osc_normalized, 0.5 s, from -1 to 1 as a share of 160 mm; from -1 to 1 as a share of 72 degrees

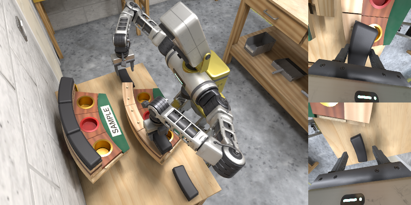R 300 -249 135, 0 0 -100, 100 -5 0, 74. L 317 200 179, -1 0 -100, -100 2 1, 58. Base. Camera 527 607 1052, -25 -53 -81, -90 43 0

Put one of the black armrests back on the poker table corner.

[-0.068, -0.214, -0.340, 0.003, -0.001, 0.042, -0.34, 0.183, -0.698, -0.031, 0.000, 0.000, 0.000, 0.12, 0.000, 0.000, 0.000]
